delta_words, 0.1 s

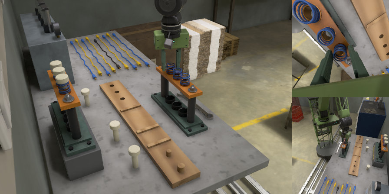R 71 442 883, 0 100 0, -100 0 -9, 39. Base. Camera 600, -2 53 85, 100 4 0

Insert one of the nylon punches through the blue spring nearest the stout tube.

R up 2 open 6 B500500500
